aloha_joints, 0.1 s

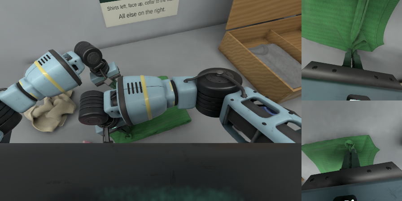R joints 88 -11 -98 87 68 -100 80, 332 96 68, 9 -24 -97, -32 91 -25, 3. L joints 73 33 -63 85 68 -81 63, 544 162 66, 9 -24 -97, -32 91 -26, 5. Torso joints 474. Base. Head 0 57. Camera 137 0 581, 54 0 -84, 0 -100 0
[1.277, 0.571, -1.096, 1.487, 1.180, -1.406, 1.107, 0.05, 1.535, -0.190, -1.706, 1.521, 1.194, -1.741, 1.401, 0.03, 0.474, 0.000, 0.000, 0.000, -0.001, 0.999]

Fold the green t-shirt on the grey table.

[1.254, 0.592, -1.090, 1.492, 1.183, -1.383, 1.087, 0.07, 1.520, -0.227, -1.727, 1.474, 1.181, -1.740, 1.401, 0.02, 0.474, 0.000, 0.000, 0.000, -0.001, 0.998]
